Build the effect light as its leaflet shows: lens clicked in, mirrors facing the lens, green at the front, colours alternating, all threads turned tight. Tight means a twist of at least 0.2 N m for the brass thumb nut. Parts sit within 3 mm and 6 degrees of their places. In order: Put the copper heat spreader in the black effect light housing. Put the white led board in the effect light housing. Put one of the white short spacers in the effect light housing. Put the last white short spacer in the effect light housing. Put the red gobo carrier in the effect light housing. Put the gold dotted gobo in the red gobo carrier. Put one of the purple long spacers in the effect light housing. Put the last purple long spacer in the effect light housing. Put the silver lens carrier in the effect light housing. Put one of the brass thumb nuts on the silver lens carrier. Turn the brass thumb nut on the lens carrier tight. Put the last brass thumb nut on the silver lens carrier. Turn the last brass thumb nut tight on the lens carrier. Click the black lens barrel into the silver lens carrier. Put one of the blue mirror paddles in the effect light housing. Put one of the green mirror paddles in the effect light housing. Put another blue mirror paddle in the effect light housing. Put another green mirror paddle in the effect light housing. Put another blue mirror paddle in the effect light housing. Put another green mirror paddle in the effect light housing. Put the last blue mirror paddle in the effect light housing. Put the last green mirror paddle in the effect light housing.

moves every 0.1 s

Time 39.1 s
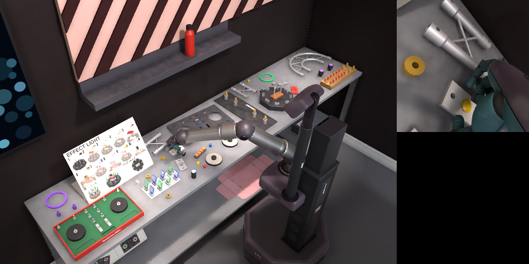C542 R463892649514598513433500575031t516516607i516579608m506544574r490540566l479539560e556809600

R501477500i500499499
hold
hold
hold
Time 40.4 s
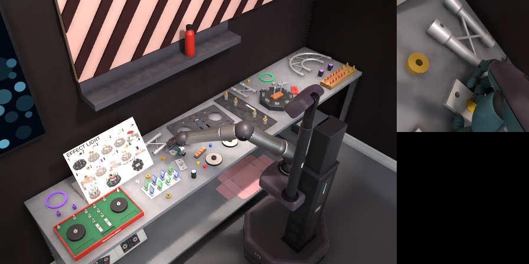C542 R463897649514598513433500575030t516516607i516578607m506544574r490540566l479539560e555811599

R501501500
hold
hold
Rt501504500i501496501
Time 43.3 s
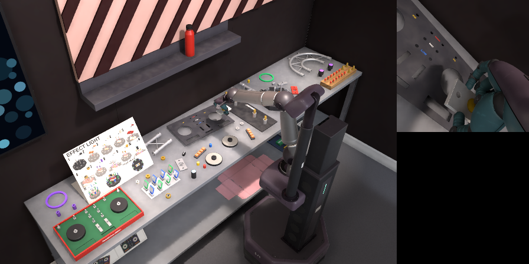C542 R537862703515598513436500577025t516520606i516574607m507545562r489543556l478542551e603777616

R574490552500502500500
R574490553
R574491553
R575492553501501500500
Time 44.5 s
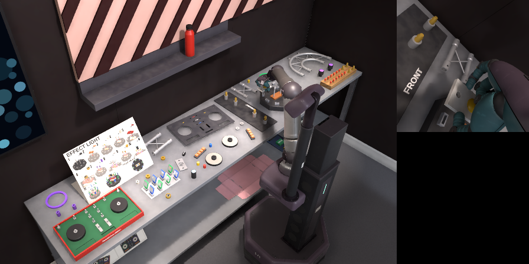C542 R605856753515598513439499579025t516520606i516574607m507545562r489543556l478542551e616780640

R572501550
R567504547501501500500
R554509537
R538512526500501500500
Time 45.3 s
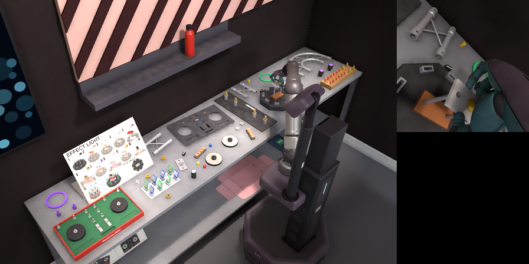C542 R629860770515598512440499580025t516520606i516574607m507545562r489543556l478542551e624790659

hold
hold
hold
hold
R499499498
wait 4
R500501498501500499500
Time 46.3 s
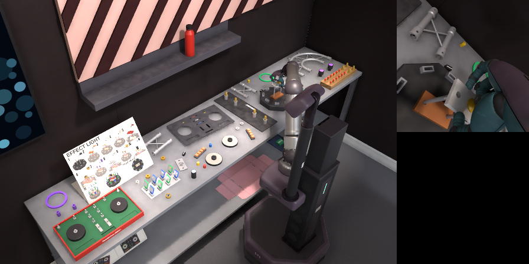C542 R628860770515598512440499580025t516520606i516574607m507545562r489543556l478542551e624790659

R500503497501501497500
R500504497
R500505498
R500504499
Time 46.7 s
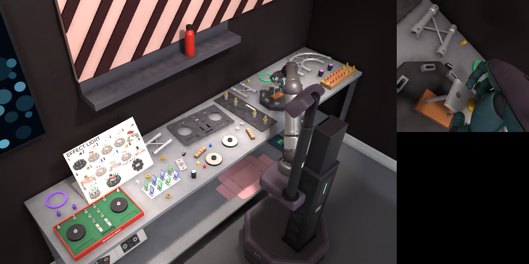C542 R628862769518598513440500580025t516520606i516574607m507545562r489543556l478542551e623790658

R500504499
hold
hold
hold
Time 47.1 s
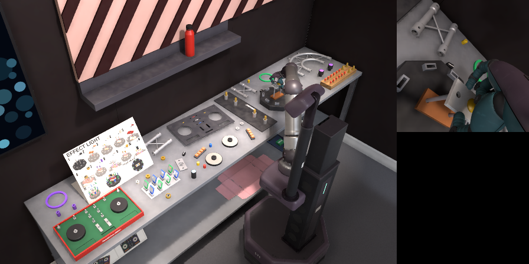C542 R628863769518597513440500580025t516520606i516574607m507545562r489543556l478542551e623790658

hold
R500505499
R500509499501500499500
R500511499
R500509499
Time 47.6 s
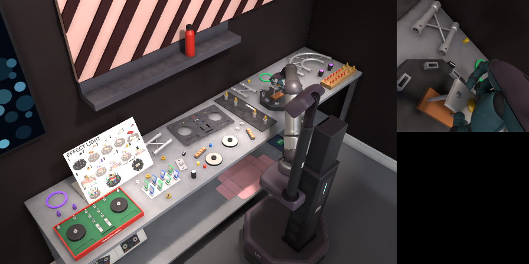C542 R628865769519597514440500580025t516520606i516574607m507545562r489543556l478542551e623790659

R500506499
hold
hold
hold
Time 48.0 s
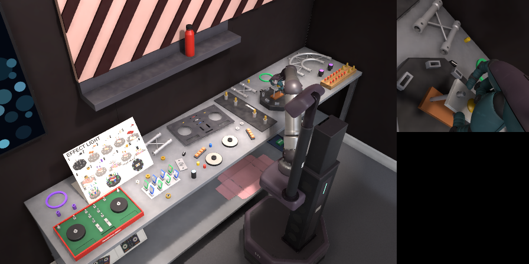C542 R628867769519597514440500580025t516520606i516574607m507545562r489543556l478542551e623790659

hold
R500508499
R500518499
R500527499
R500531499
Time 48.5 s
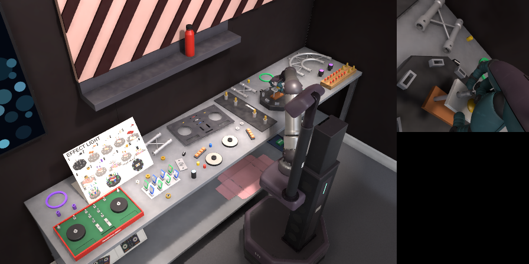C542 R628871769519597514440500580025t516520606i516574607m507545562r489543556l478542551e624791660

R500531499
R500528499
R501519498
hold
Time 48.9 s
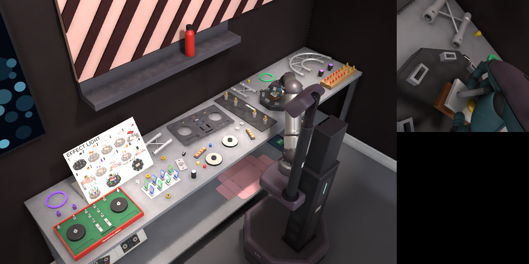C542 R628881769519597514440500580025t516520606i516574607m507545562r489543556l478542551e625793663

R500504499
hold
hold
hold
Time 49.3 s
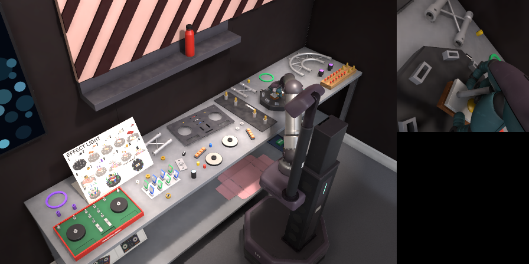C542 R628882769519597514440500580025t516520606i516574607m507545562r489543556l478542551e625793663

Rt500507499i501493498
R500499499500501501500t500502500i500497500
Rt500499500i500501500
R500497499500500500500t499497501i500503500
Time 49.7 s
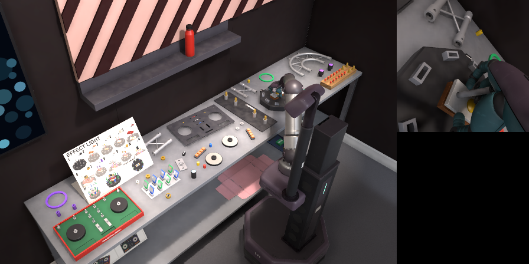C542 R628882769519597514441500581026t516519607i516575608m507545562r489543556l478542551e625793663

R501485499t499495503i499505502
R501469499m500500501r500500501
R501451499i499503502m500499505r501497503l500499501
R500440499t500499500m500498507r500498506l501498505
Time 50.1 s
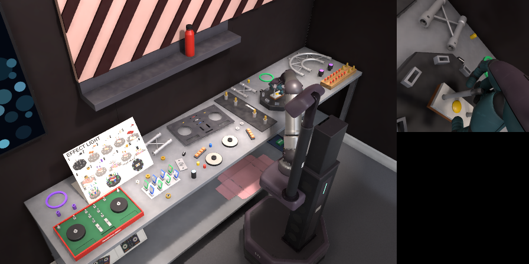C542 R629872770519597514441500580033t515514610i515580610m507544565r490541558l478541551e624792661

R500437499t500499500m500498508r500499504l500498504
R500443499m500500506r500500503l501499506
R501460499m500501504r500500502
R500477499m500501503r500500502l501499504
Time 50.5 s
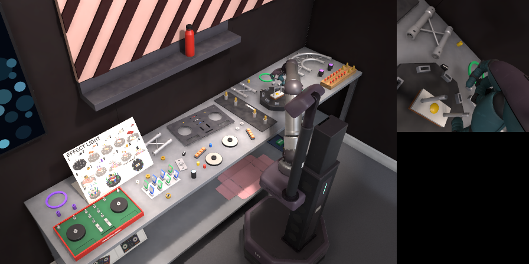C542 R629856769519597514441500580033t515513610i515580610m507543573r490540562l479540558e623789657

Rr500500502l500500502
Rr500500502l500500501
Rr500500502
Rr500500502
Ri500501501
Rt501498503i500504505m499500504
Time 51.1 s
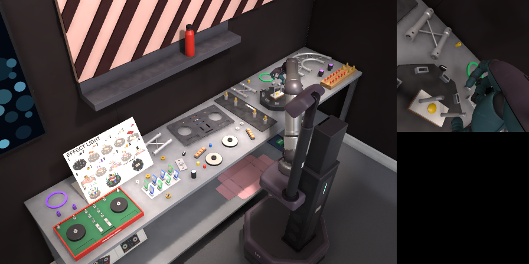C542 R628855770519597514441500580033t515513610i515580610m506544574r490540566l478539559e623789656

Rt502492510i502511512m499505522
Rt501483513i504519513m498528543
Rt500479510i506518509m499551544
Rt499483504i506512503m500551527
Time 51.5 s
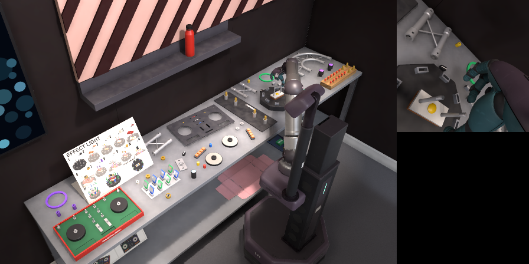C542 R628855770519597514441500580073t516497623i519601624m503568618r490540566l478539559e623789656

Rt500492500i505504500m503537507
Rt499497499i503502500m502518500
hold
R499499497t499506501i500495500m500493500
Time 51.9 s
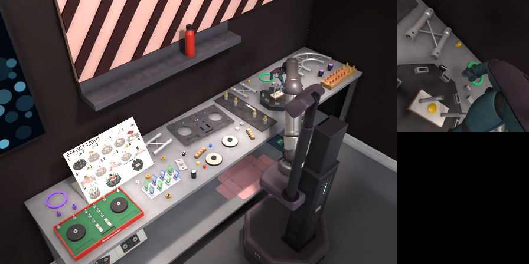C542 R628855770519597514441500580096t515488623i524605625m506606625r490540566l478539559e623789656

R490497490500503501500t500516501i500486501m500488500e490495492
R478494481499505501500i500486501m500488500
R461494468499509502500t500512500i500488500m500488500
R448495457499512502500t500512500i500489500m500488500
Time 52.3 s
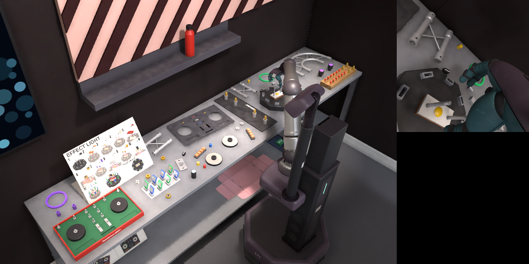C542 R623854765519597512444500583071t515504624i524589626m506592625r490540566l478539559e619786652

R438498449499515503500t500514500i500489500m500488500
R433499445499516503500t500513500i500489500m500488500
R431501443499516503500t500510500i500488500m500488500
R431502443499516503500t500499500i500499500m500499500
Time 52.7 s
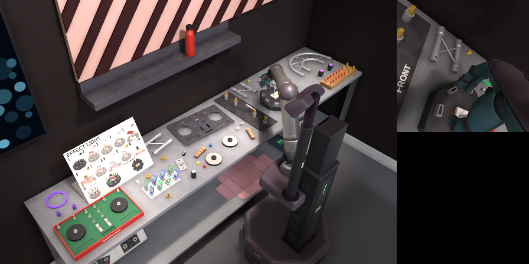C542 R603853749517598508459500591041t515519624i524575626m506576625r490540566l478539559e611780635

R431503442499516504500t500505499i500497499m500497499r500500499
R430504443499516504500t500503500i500496500m500495500r500500501
R430504442499517504500i500495500m500495500
R430505443499517504500t500503500i500497500m500496500r500500501
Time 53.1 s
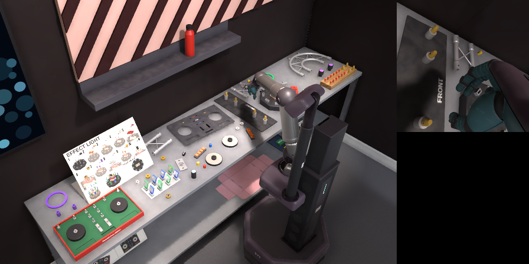C542 R581855731515599504475499597033t515522624i524571625m506571625r490540566l478539559e606777621

R430505443499517504500t500508499i500496499m500497499r500500499
R430505443499517503500t499500500i500499500m501500500r500500499e479503472
R430506442500517503500t500506499i500496500m500497500r500500499l501500499e475506474
R430506442500517503500t500497501i500501501m500500501r500500501l501500500e471508475
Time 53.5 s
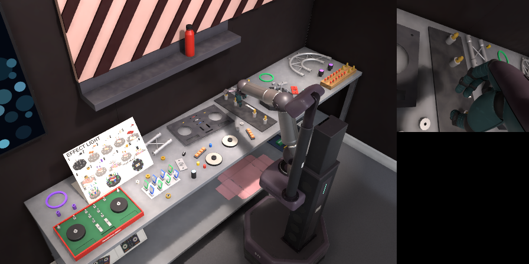C542 R559857713512599501493500600027t515526624i524568625m507569625r490540566l479539559e601778612

R431506442500517504500i500501500e469511476
R431507443500516504500l500500501
R431508442500516504500m500501500
R431509442501516504500
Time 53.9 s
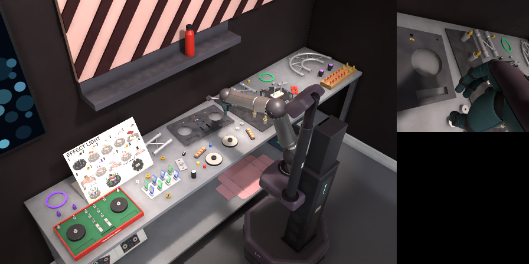C542 R537859695508600500511499599029t515524625i524569625m506569626r490540567l479539560e590781605

R432510442501517503500r500500499
R432511442501517503500
R432512442500516503500
R432513443500516504500
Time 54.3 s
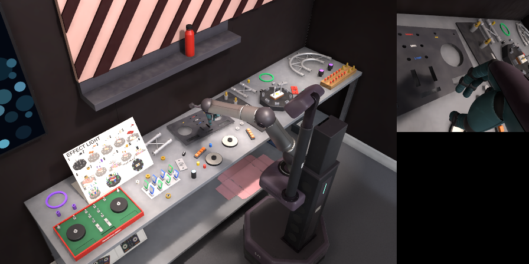C542 R515862677505600500529498596030t515524625i524569625m506569625r490540566l479539560e577790598

R434516444501515504500
R439518448501515503500
R451519457501512502500
R464519468500509502500
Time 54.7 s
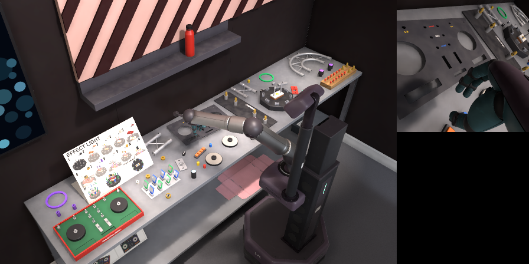C542 R495868661501600501544498590030t515524625i524569625m506569625r490540566l479539560e563802594

R479514481
hold
hold
hold
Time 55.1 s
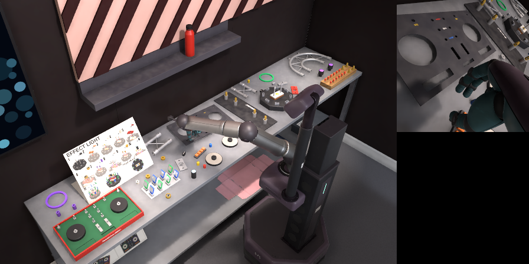C542 R489871656500600501548499588030t515524625i524569625m506569625r490540566l479539560e559807594

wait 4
R502499501
hold
R502499501
R502499501
hold
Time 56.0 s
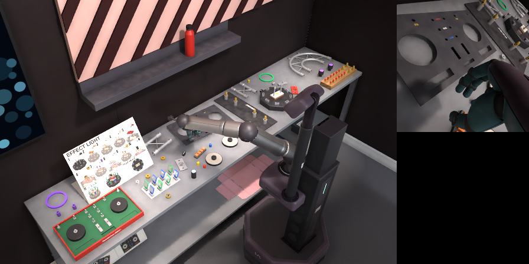C542 R489871656500600501548499588030t515524625i524569625m506569625r490540566l479539560e559807594

hold
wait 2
B500505500
B500514500
B500524500
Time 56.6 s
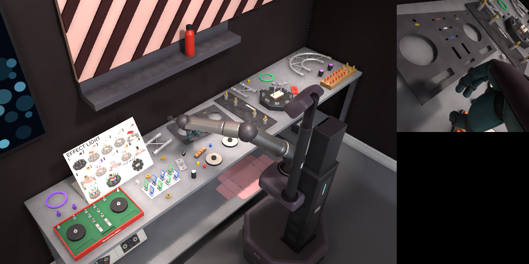C542 R488871655500600501548499588030t515524625i524569625m506569625r490540566l479539560e557807593

B499534501
B499542501
B499550501
B499557500
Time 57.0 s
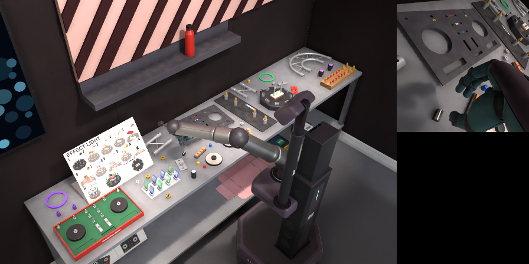C542 R475871643500600501547499588030t515524625i524569625m506569625r490540566l479539560e544807581

B499562501
B499566501
B499568501
B499569501
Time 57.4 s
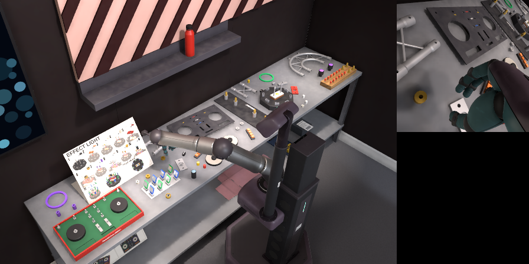C542 R454871624500600501547499588030t515524625i524569625m506569625r490540566l479539560e524807562

B499568501
B498566501
B498563501
B499558501
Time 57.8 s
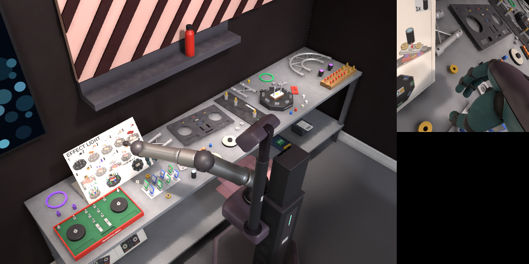C542 R433871604500600501547499588030t515524625i524569625m506569625r490540566l479539560e503807543

B500551500
B500543500
B499535500
B499527501
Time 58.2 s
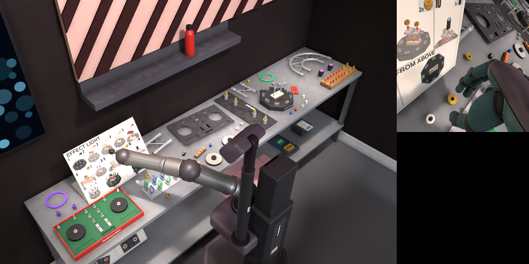C542 R419871591500600501547499588030t515524625i524569625m506569625r490540566l479539560e489807530

B500517500
hold
hold
hold
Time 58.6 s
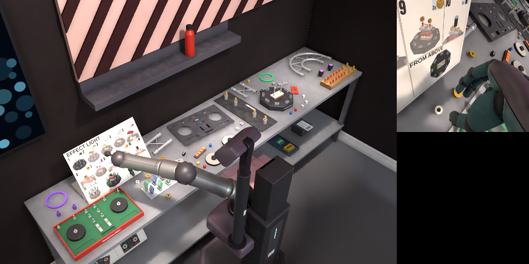C542 R416871589500600501547499588030t515524625i524569625m506569625r490540566l479539560e486807527

hold
hold
hold
hold
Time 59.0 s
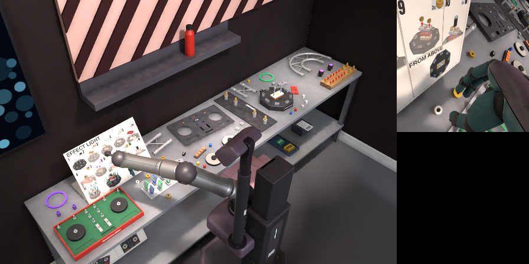C542 R415871588500600501547499588030t515524625i524569625m506569625r490540566l479539560e486807527

R500509499
R499519498
R499527498
R499527498
